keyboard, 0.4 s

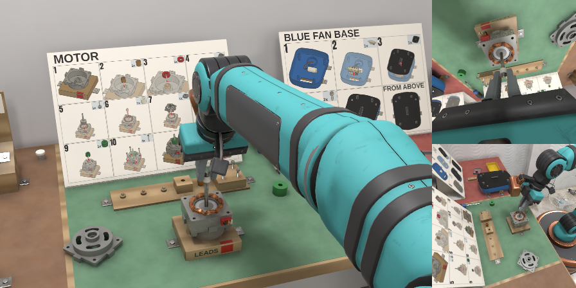R -7 503 794, -12 92 37, -95 0 -30, 13. Camera 655, 1 49 87, 100 -2 0

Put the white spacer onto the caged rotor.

> f36 x13
